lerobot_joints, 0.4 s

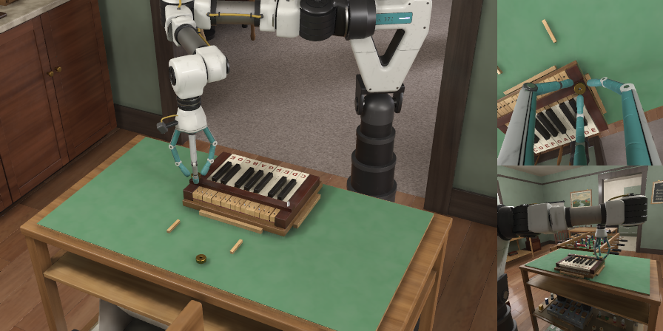R joints 76 102 -76 122 92 -86 -163, 359 -556 86, 0 0 -100, -100 -6 0, 33, tips 0 -23 200, 20 12 199, -20 12 199. Torso joints 341. Base. Camera 1845 -456 1072, -84 2 -54, 4 100 -3
{"j1.pos": 75.8, "j2.pos": 101.8, "j3.pos": -75.5, "j4.pos": 122.2, "j5.pos": 91.6, "j6.pos": -86.4, "j7.pos": -162.5, "grip.pos": 19, "thumb_x.pos": 0.0, "thumb_y.pos": -22.9, "thumb_z.pos": 199.5, "index_x.pos": 19.8, "index_y.pos": 11.8, "index_z.pos": 199.2, "middle_x.pos": -19.8, "middle_y.pos": 11.6, "middle_z.pos": 199.4, "t1.pos": 341.0, "forward.pos": 0.0, "left.pos": 0.0, "turn_left.pos": 0.0}

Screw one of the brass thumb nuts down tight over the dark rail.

{"j1.pos": 75.8, "j2.pos": 101.8, "j3.pos": -75.4, "j4.pos": 122.2, "j5.pos": 91.8, "j6.pos": -86.5, "j7.pos": -162.1, "grip.pos": 14, "thumb_x.pos": 0.0, "thumb_y.pos": -17.9, "thumb_z.pos": 199.5, "index_x.pos": 15.8, "index_y.pos": 9.8, "index_z.pos": 199.2, "middle_x.pos": -15.8, "middle_y.pos": 9.5, "middle_z.pos": 199.4, "t1.pos": 341.0, "forward.pos": 0.0, "left.pos": 0.1, "turn_left.pos": 0.0}
